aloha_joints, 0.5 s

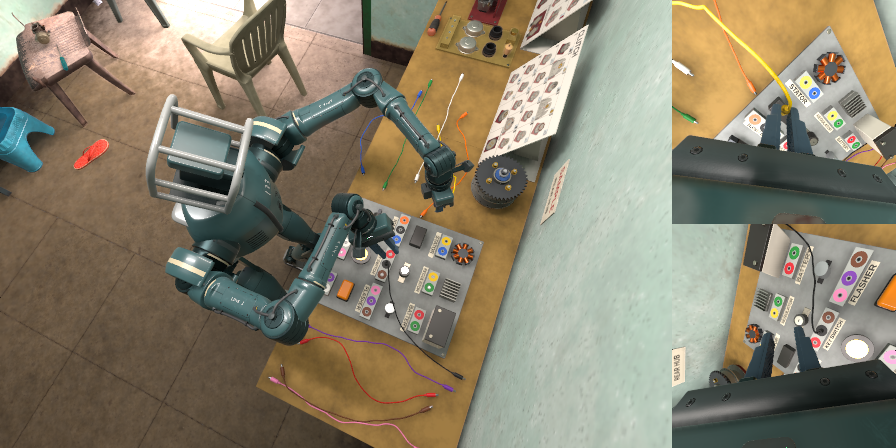R joints 112 6 -90 95 78 -95 147, 478 41 210, 56 -8 -83, -73 -53 -44, 27. L joints 114 42 -107 81 105 -82 72, 559 238 164, 16 -8 -98, 55 -82 16, 10. Torso joints 331. Base. Camera 555 -267 1231, -22 30 -93, 91 39 -9
[1.992, 0.727, -1.866, 1.421, 1.841, -1.431, 1.257, 0.09, 1.952, 0.106, -1.568, 1.656, 1.357, -1.649, 2.558, 0.25, 0.331, 0.000, 0.000, 0.000]

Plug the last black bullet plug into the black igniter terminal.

[1.942, 0.560, -1.986, 1.489, 1.492, -1.214, 1.377, 0.00, 1.866, 0.305, -1.510, 1.555, 1.309, -1.505, 2.623, 0.25, 0.331, 0.000, 0.000, 0.000]
